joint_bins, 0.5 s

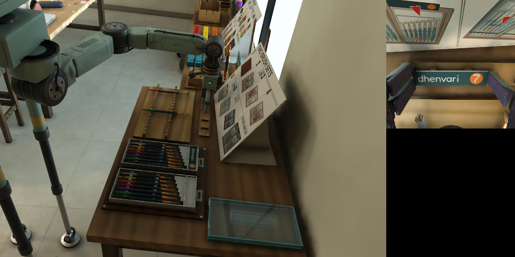R joints -75 93 89 81 -93 -92 -7, 717 330 822, 0 0 -100, 0 -100 0, 106. Torso joints 618. Base. Camera 661 -756 1517, 1 79 -61, 99 6 10

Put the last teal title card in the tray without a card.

128 137 119 149 119 120 105 217 128 128 128 128
